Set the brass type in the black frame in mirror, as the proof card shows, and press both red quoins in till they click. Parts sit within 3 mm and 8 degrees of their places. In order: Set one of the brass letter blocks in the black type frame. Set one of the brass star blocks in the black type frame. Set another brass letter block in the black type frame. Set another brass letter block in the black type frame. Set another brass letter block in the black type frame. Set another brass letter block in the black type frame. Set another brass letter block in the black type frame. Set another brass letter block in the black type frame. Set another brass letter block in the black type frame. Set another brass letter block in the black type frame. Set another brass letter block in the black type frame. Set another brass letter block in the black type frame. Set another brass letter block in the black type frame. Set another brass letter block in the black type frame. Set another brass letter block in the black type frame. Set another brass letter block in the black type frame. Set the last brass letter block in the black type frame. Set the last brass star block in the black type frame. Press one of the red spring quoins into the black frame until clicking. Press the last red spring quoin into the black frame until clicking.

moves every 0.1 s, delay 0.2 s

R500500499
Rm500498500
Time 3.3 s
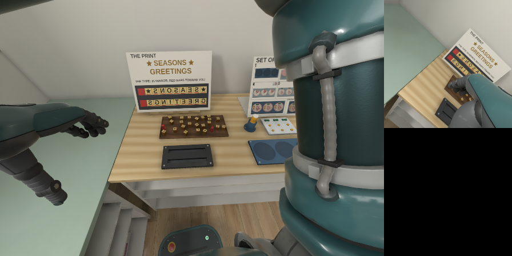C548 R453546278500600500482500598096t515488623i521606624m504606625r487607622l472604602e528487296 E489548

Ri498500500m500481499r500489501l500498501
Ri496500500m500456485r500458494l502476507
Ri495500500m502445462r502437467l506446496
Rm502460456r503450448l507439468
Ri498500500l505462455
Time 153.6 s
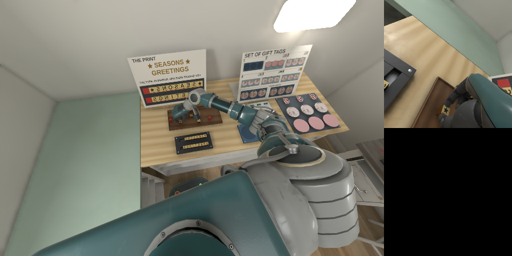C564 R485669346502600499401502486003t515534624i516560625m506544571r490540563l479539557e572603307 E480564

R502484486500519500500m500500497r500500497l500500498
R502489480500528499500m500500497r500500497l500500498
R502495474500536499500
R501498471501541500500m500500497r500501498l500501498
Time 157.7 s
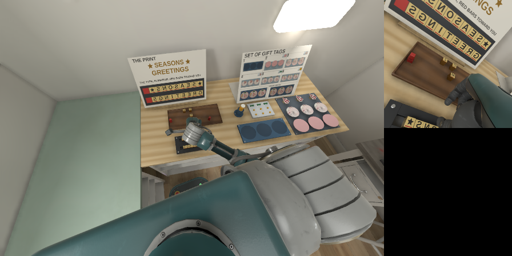C564 R505661331501600499508501600013t515527624i515567626m506544569r490541562l478540555e574624265 E480564

R543500538501523500500m500500502r500500502e500498512
R537501532501520500500m500500502r500499502
R526504523501514500500m500500502l501500502
R516507514500509499500m500500502
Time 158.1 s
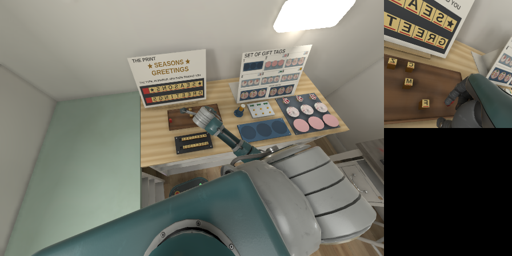C564 R524661348500600499541501591014t515527624i515567626m506543572r490541565l478540558e574623269 E480564

R507505505500504499500m500500502
hold
hold
R499500499
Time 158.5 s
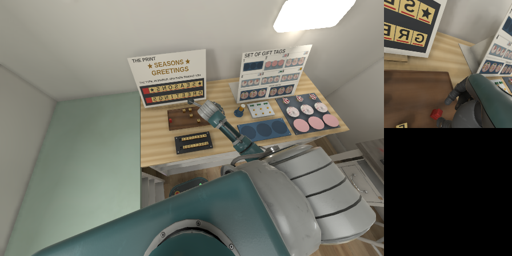C564 R530663354500600499551500586014t515526624i515567626m506543574r490541566l479540559e573623270 E480564

R499501499t500503500i500495500l500499500
R499505499501502500500t500505500i501493500
R498510499501504500500t500505500i501493500
R498512499t500505500i501493500
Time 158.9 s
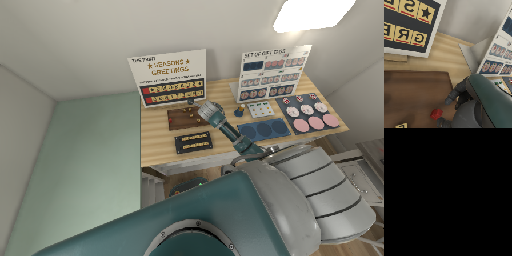C564 R530664354501600500551500586011t515528624i515565626m506543574r490541566l479539559e572623270 E480564

R499511499500501500500t499505500i500493500
R500507499t499505500i500493500
R501503499500499500500t500503499i500495498
R500500500500498500500t501507497i501491496m500500498r500500499l500501499
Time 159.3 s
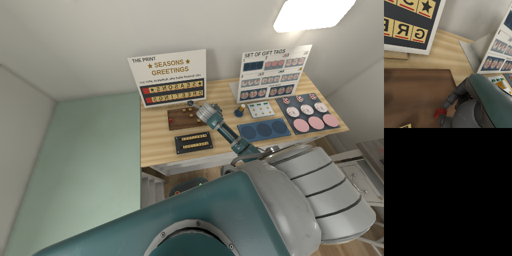C564 R530668354501600500554500584003t515533625i516558627m506543574r490541566l479539559e571624269 E480564

R500499500500498500500t502513495i503487494m500500497r500500497l501500497
R500493499t502514496m500500497l501500497
R499486498i502487495m500500497r500500497l501500497
R495481495500498500500m500500497r500500497l501500497
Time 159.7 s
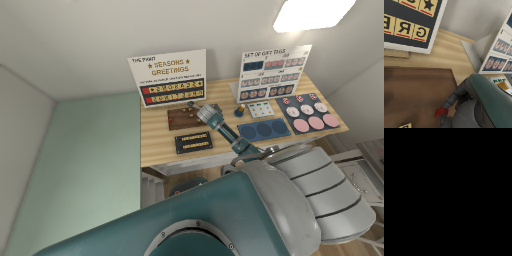C564 R530668354500600500552500585002t515533624i517556626m506543572r490540564l479539557e572624270 E480564

R490480491500495500500m500500497
R480484483500491500500m500500497r500500497l500500498e505498499
R471489476500488500500e503499496
R462495469500484500500m500500497r500501497l500501498e500501493
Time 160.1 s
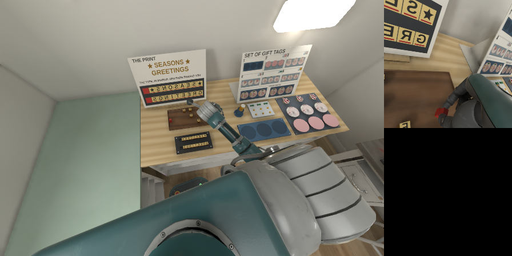C564 R527661352500600500548500588002t515533624i516556625m507544568r491540560l480539554e573623270 E480564

R457498465500481500500e498503491
R455500464500480500500t502513496m500500497e496503492
R455500464500480500500m500501498r499501499l500501499e494503494
R456500463499481500500e493504495
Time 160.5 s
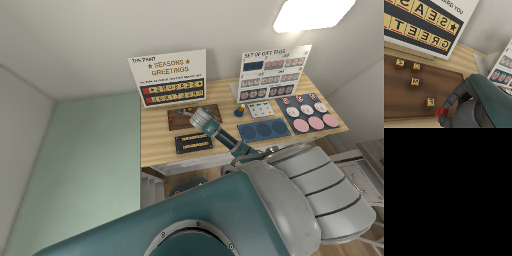C564 R511659339501600500526500597002t515533624i516556625m507544565r491541557l479540552e572624267 E480564

R456500464499481500500e491505496
R460501467500482501500m500501499r500501499l500501499e490504497
R465503472500485501500e491504497
R475505479500489500500e493503498
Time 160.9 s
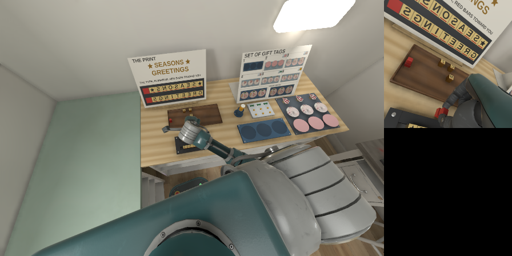C564 R494660325501600499499501600002t515533624i516556625m507545564r490542557l479541551e568626265 E480564

R484508487500493500500
R493510494
R498511497
R499507499
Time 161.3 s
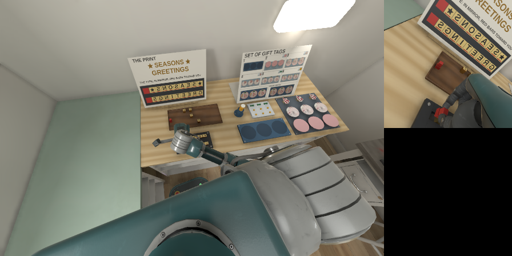C564 R485662317501600500485500599003t515533624i516556625m507546563r490542556l478542551e566627264 E480564

hold
hold
hold
R501500499499500500500
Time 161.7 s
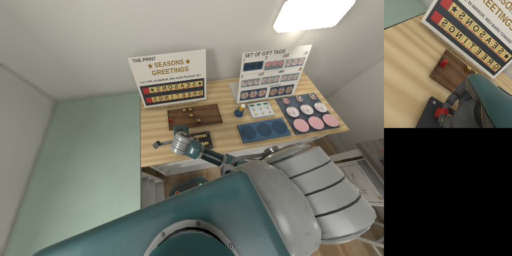C564 R484665317501600500485501599003t515533624i516556625m507546563r490542556l478542551e565627264 E480564

R503501500498501499500
R503501500
R501502500
R500503499
R500505499
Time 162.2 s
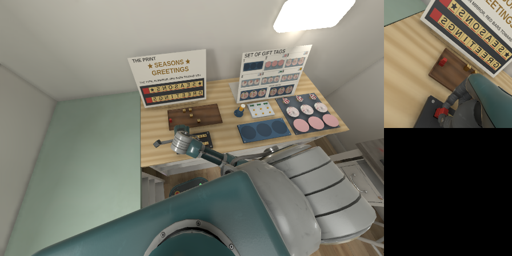C564 R485665317501600498486502599003t515533624i516556625m507546563r490542556l478542551e566627264 E480564

R499505498
hold
hold
hold
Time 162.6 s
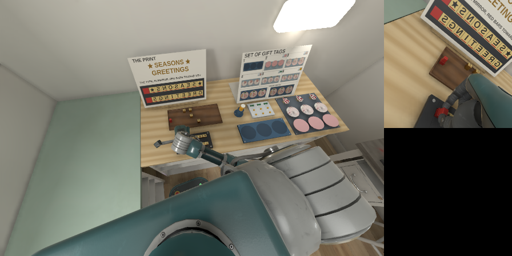C564 R485667317502600498486503599003t515533624i516556625m507546563r490542556l478542551e566627264 E480564

R500502499t502516495i503485495
R500504499t503521492i504480492
R500506499t503522492
R499507499i504478491
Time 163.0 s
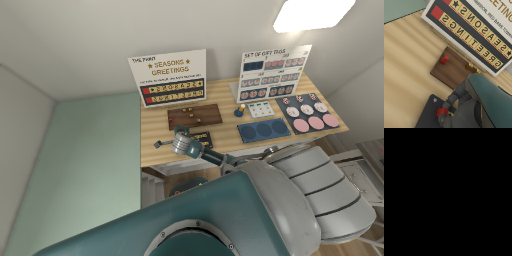C564 R486668317501600498485502599002t515534624i516556626m507546563r490542556l478542551e566627263 E480564

R499508499r500501500
R500510499
R501510499
Rt502521492i504477490
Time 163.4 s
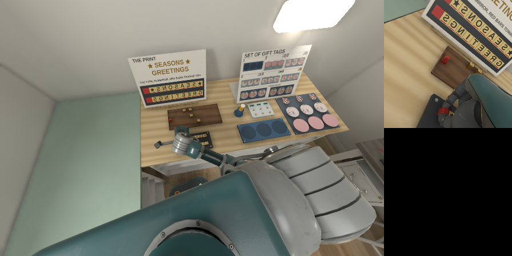C563 R485669318501600498485502599002t516534624i517556626m507546563r490543556l478542551e565627264 E480564

R500505499
R500500499
R500498499
R500497499
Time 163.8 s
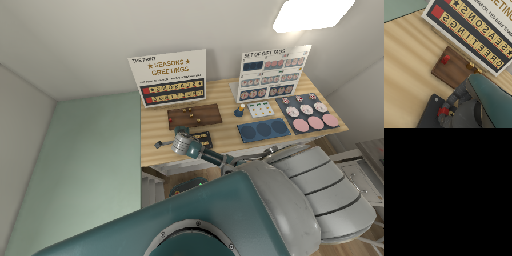C564 R485669318501600498485502599002t515534624i516556626m507546563r490543556l478542551e566627263 E480564

hold
hold
R500498498501500500500t501517494i503483493
R500498497502500500500t500506498i501494498
R500497497t500499500i500501500
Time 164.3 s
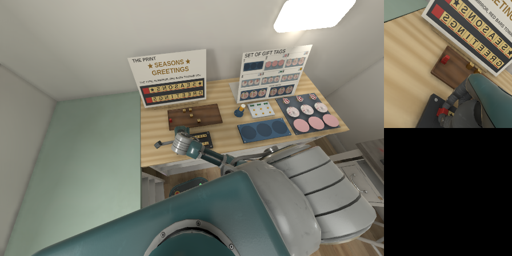C564 R486668317501600498485503599002t515534624i516556626m507546563r490543556l478542551e566627263 E480564

R500494498t500498500i500501500
R496486505t500497500i500500499e497499510
R491480516500499500500t500497500i500501499
R481482535500497500500t500495500i499507500m500500502r500499502l500499501
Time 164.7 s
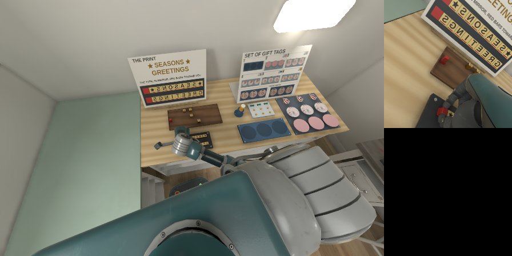C564 R486667317501600499486501599005t515532624i516559626m507546563r490543556l478542551e566627264 E480564

R474488551500495500500t500493500i499510500m500498504r500498503l500498503
R469494559500494500500t500496500m500498508r500497504l500498506
R471498557500494500500t500499500m500499504r500499506e471492542
R478505542500495501500i500501500m500500502r500500504
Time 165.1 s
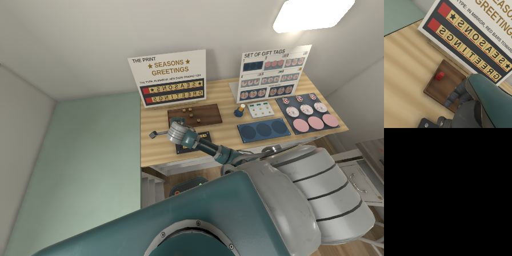C564 R477661333501600499481501598014t515526624i515565626m507544566r490542558l478540553e554627278 E480564

R486510526m500500502r500500504l501500502
R493509510m499501503
R498504503m499501503r500500502l500500502
R500501499m500500502r500500502l500500502
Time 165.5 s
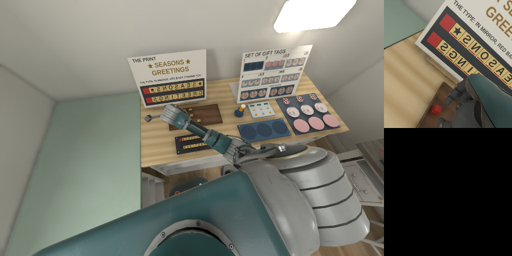C564 R469663349501600499475502597015t515526624i515568626m507543570r490540564l479539557e548625286 E480564

Rm500500502
hold
hold
R499505499500497500500t500505500i500495500m500500501
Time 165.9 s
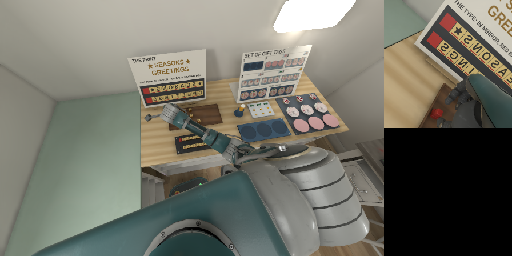C564 R469664350501600499476501597015t515526624i515568626m506544573r490540566l479539560e548625286 E480564

R499509498500495500500
R499512499500496500500i500494500
R499511499t500504500i501494500
R499507499i501494500
R499503499500501500500t500504500i501494500
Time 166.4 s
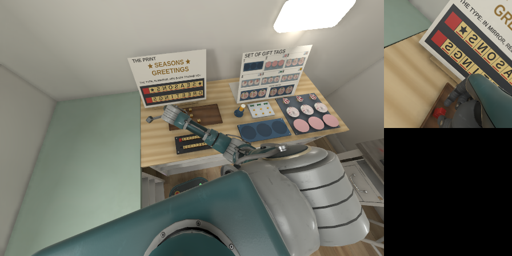C564 R469668349501600499471501596007t515531624i515562626m506544574r490540566l479539560e549625286 E480564

R499500500500502500500t500504500i500494500
R500498500t500502500i500497499
R500493500t501507498i501493497m500500498r500500498l500500499
R500487499t501512496i502489495m500500497r500500497l501500497
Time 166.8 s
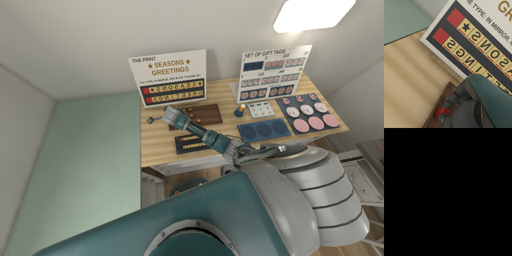C564 R469669350501600499472501596003t515533625i516557627m506544574r490540566l479539560e548625286 E480564

R502481494501501500500t501513495i502488495m500500497
R505480486t501513495i502486495m500500497r500500497l501501497
R509484474500502500500t501513496m500500497r500500497
R513489463500503500500m500500497l500500498e517504483
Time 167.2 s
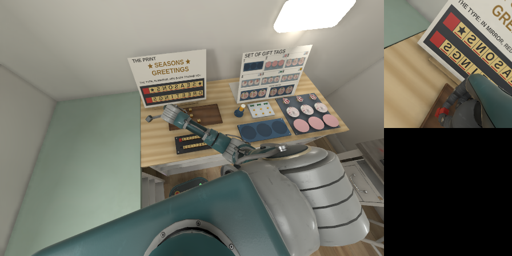C564 R470663348501600500473501596001t515534624i516556625m506544571r490540564l479539557e549625285 E480564

R517495453500504499500m500500497r500500497l500500498
R520499448500504499500
R521501445499504500500t502513496i502487495m500500497r500500497l500501498
R521501446500504500500
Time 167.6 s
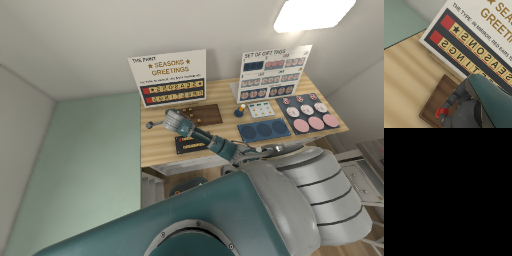C564 R476659333501600500477500597001t515534624i516556625m506544568r491540560l479540554e558627275 E480564

R518501450500504500500e522499468
R515503457500503499500m500500497r499501498l500501498
R511506470500502499500
R507509481
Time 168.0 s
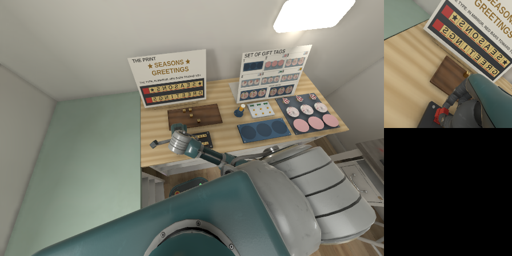C564 R484660312500600500483500599001t515534624i516556625m506544565r491540558l479541552e567627261 E480564

R502511491499501500500m500501499r500502499
R500512497
R499508499
hold
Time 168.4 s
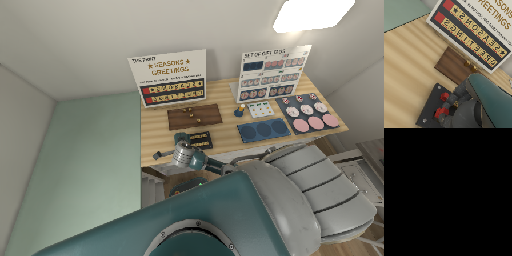C564 R486664305500600499484501599002t515534624i516556625m507545563r490542556l478542551e569627257 E480564

hold
hold
R501500499501500499500
R502501500502499499500
R502502500
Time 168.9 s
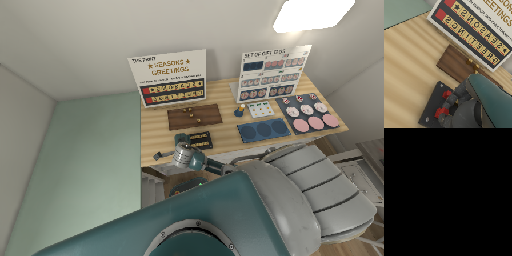C564 R487665305500600499485501599002t515534624i516556625m507545562r490543556l478542551e569627257 E480564

R501502500501500499500
R500503499
R499504499
R499505499
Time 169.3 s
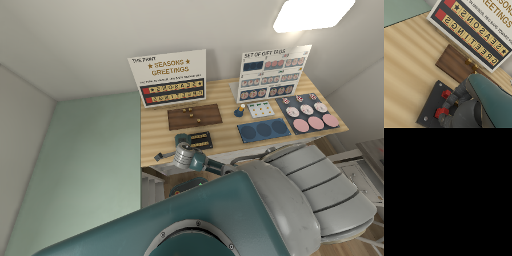C564 R487666305502600501484499599002t515534624i516556625m507545562r490543556l478542551e570626256 E480564

hold
hold
hold
R499502499t503516495i503485495
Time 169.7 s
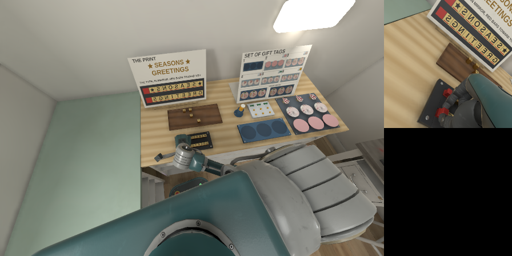C564 R487667305502600501484499599002t515534624i516556625m507545562r490543556l478542551e570626256 E480564

R499504499t503521493i504480492
R499506499t503521492i504479491
R500507499t502521492i504478490
R500508499
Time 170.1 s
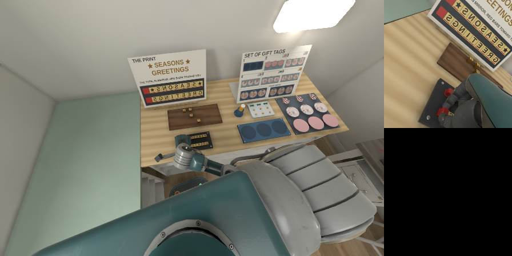C564 R487669305502600501484499599001t515535624i516556626m507545562r490543556l478542551e570626256 E480564

R500510499t503521492
R500510499
hold
R500505499
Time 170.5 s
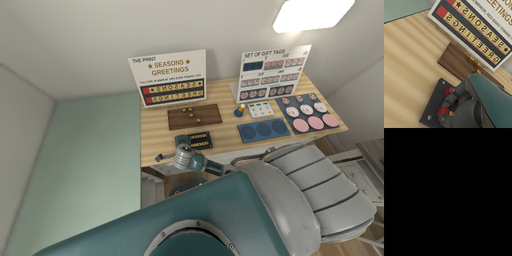C563 R487670306501600502484498599000t515535624i518556626m507545562r490543556l478542551e570626256 E480564

R500500499e502499504
R499498499
R499497499
hold
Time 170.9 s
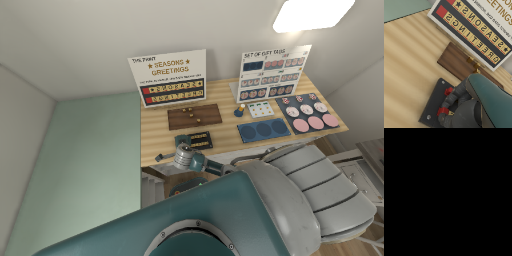C564 R487669306502600501484499599001t516535624i518556626m507545562r490543556l478542551e570626256 E480564

hold
R499499499499500500500t501516494i501483493
Rt500506498i500494498
R499498499499500500500t500499500i501500500
R499494498t501499500i501501500
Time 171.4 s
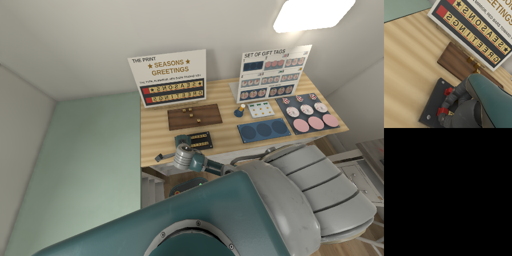C564 R487669305502600501484500599001t515535624i518556626m507545562r490543556l478542551e570626256 E480564

R499487498t501498500i501502500
R500479500500499500500t500498500
R504468506500496500500t500495500i499506500m500499502r500499501l500499501
R508460515500492500500t500490500i498512500m500498506r500497503
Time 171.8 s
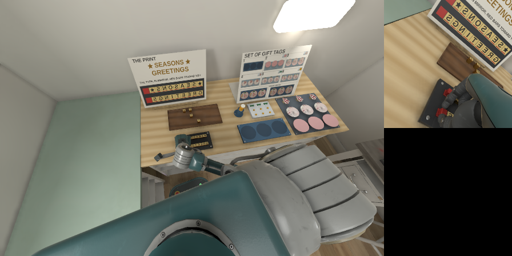C564 R487665305502600500484501599005t516532624i518558626m507545562r490543556l478542551e570626257 E480564

R515460530500484500500t500486500i498516499m500498507r500498506l500498505e524485539
R522465543499477500500i498513499m500499507l500499504
R525474551499473500500m500500506r500500503l501498504
R524483549499473501500i499503500r500500502l501499503
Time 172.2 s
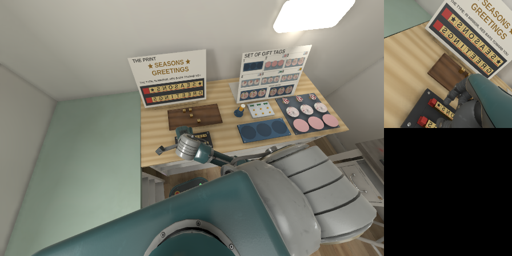C563 R492650314502600500468501595022t516521624i516572625m507543569r490540560l478540554e579620271 E480564

R518490537500480501500r500500502l501499503
R511495523500488501500r500500502
R504499510500494501500m500500501r500500502
Rr500500502l500501501
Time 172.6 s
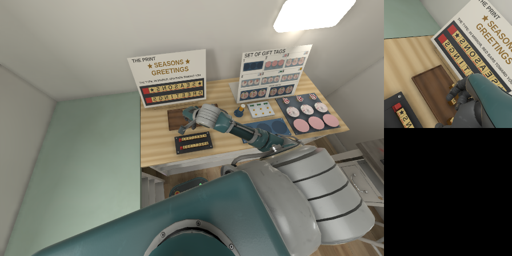C564 R500644332502600499440502580029t515517624i515577625m507543574r490540563l479538558e591607283 E480564

Rr500500502
hold
hold
hold
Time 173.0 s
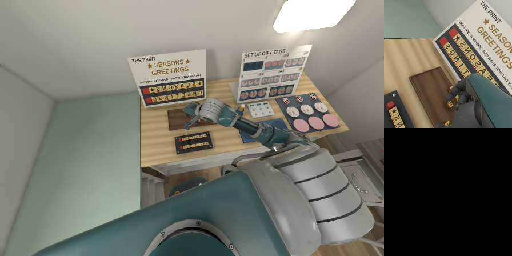C564 R501644334501600499437502578029t515517624i515577625m507543574r490540566l479539559e592606284 E480564

hold
R499500498
hold
hold
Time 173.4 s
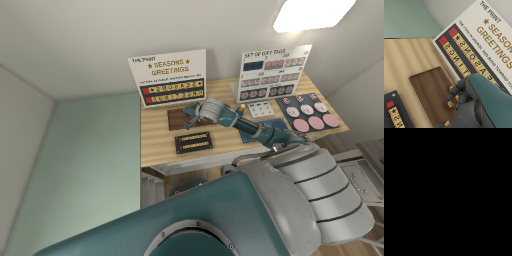C564 R501644334501600499437502578029t515517624i515577625m507543574r490540566l479539559e592606284 E480564

R499500499
hold
hold
hold
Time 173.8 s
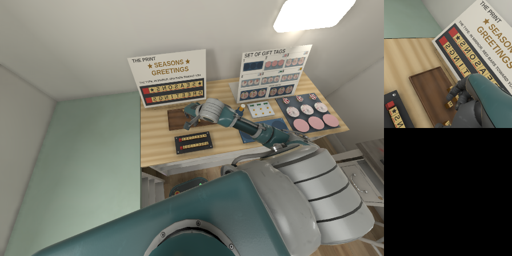C564 R501644334501600499437502578029t515517624i515577625m507543574r490540566l479539559e592606284 E480564

done
